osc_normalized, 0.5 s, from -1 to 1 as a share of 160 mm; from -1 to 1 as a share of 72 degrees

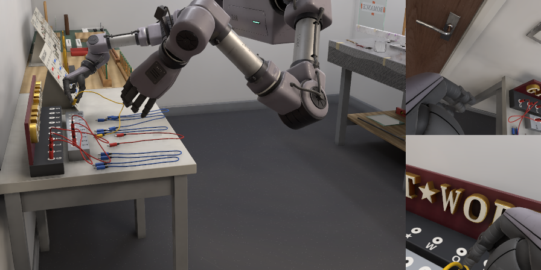R 472 -606 111, 17 44 -88, 99 -9 15, 0, tips 12 35 124, 21 56 126, 5 44 66, -12 42 58, -28 39 53. L 497 250 368, -33 -83 -46, -84 3 55, 96, tips 15 12 123, 26 -105 124, 5 -106 125, -16 -106 122, -40 -102 103. Base. Camera 905 1316 648, -43 -84 -34, -89 46 0

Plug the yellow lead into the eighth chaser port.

[0.094, 0.139, -0.142, 0.204, 0.159, -0.194, 1.00, 0.002, -0.011, 0.002, 0.000, 0.009, 0.002, 0.000, 0.003, 0.007, 0.000, 0.000, 0.000, 0.000, 0.000, 0.000, 0.000, 0.000, 0.000, 0.000, 0.000, 0.000, -1.00, 0.000, 0.000, 0.000, 0.000, 0.000, 0.000, 0.000, 0.000, 0.000, 0.000, 0.000, 0.000, 0.000, 0.000, 0.000, 0.000, 0.000, 0.000]
